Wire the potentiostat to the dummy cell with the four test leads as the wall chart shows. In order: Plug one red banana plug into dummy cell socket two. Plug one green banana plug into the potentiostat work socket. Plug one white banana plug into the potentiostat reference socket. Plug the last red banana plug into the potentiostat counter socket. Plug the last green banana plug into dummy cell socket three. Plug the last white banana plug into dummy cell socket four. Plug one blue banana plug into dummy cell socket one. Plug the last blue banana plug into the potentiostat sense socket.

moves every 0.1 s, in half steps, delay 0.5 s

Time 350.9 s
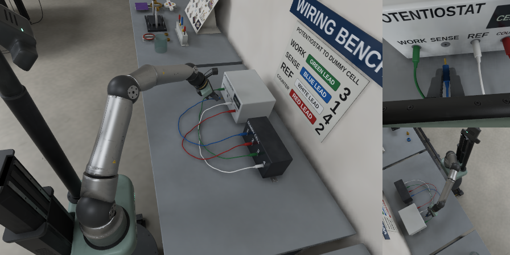C549 R544692470565574515522500402011e451624394

hold
R504498502502500493500
R507496502502500487500
R510498502502500490500
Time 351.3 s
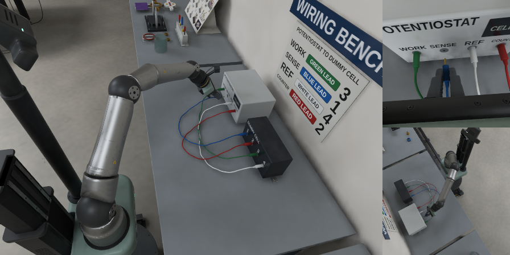C549 R545690470565574515522500402011e452623393

R511498504
R508498501
hold
R500500500
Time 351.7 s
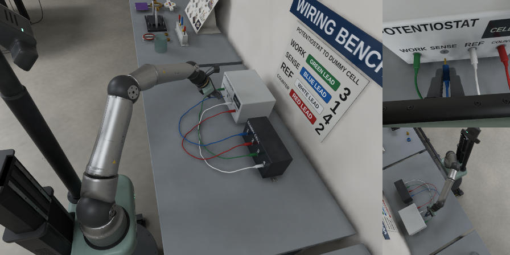C549 R546689470568572515522500402011e451623393

hold
hold
R506502500
R513502502
